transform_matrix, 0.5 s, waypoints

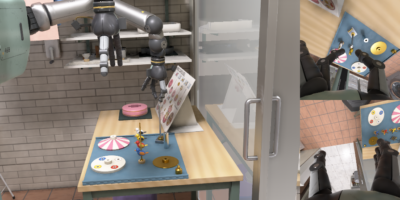R 474 -153 443, 0 0 -100, 0 100 0, 126, tips 0 -75 145, 23 74 147, 0 74 147, -23 74 147. L 602 301 223, -3 7 -100, 50 -86 -8, 25, tips 0 23 145, 23 -103 129, 0 -21 146, -23 -102 129. Base. Camera 634 -1064 591, -5 96 -27, 100 4 -4
right matrix: -1.000 0.000 -0.001 0.474 0.000 1.000 -0.001 -0.153 0.001 -0.001 -1.000 0.443; gripper: 0.126; thumb: 0.000 -0.075 0.145; index: 0.023 0.074 0.147; middle: 0.000 0.074 0.147; ring: -0.023 0.074 0.147
left matrix: 0.863 0.503 -0.034 0.602 0.504 -0.861 0.070 0.301 0.006 -0.078 -0.997 0.223; gripper: 0.025; thumb: 0.000 0.023 0.145; index: 0.023 -0.103 0.129; middle: 0.000 -0.021 0.146; ring: -0.023 -0.102 0.129
base: 0.000 0.000 0.000

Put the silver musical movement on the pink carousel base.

right matrix: -1.000 0.000 -0.001 0.475 0.000 1.000 -0.001 -0.153 0.001 -0.001 -1.000 0.443
left matrix: 0.868 0.495 -0.032 0.605 0.496 -0.866 0.069 0.300 0.007 -0.076 -0.997 0.121; gripper: 0.026; thumb: 0.000 0.022 0.144; index: 0.023 -0.102 0.130; ring: -0.023 -0.103 0.129
